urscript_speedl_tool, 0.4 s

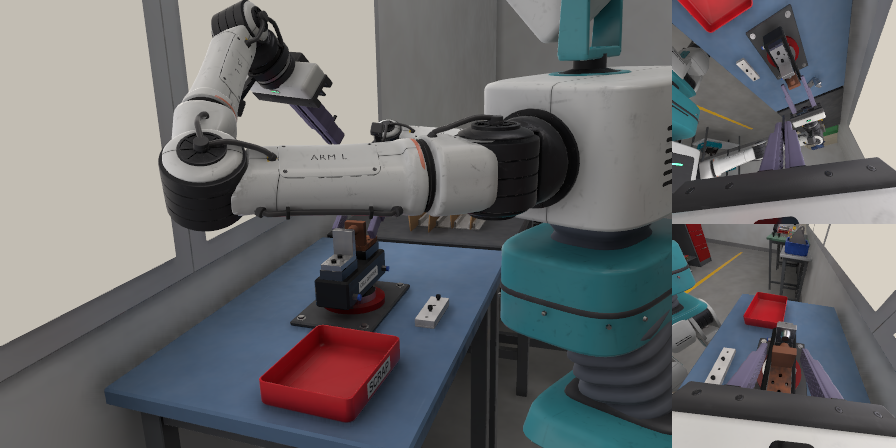R 18 344 1167, -33 57 -75, -92 0 40, 62. L -13 142 1041, 45 67 59, -75 -8 66, 4. Base. Camera 1355, -2 27 96, 100 6 0

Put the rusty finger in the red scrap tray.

speedl(in_tool([0.004, 0.000, -0.001, 0.00, 0.00, -0.01]), a=5) # right
rq_move(196) # right
speedl(in_tool([0.000, 0.000, 0.000, 0.00, 0.00, 0.00]), a=5) # left
rq_move(254) # left
set_base([0.000, 0.000, 0.000])
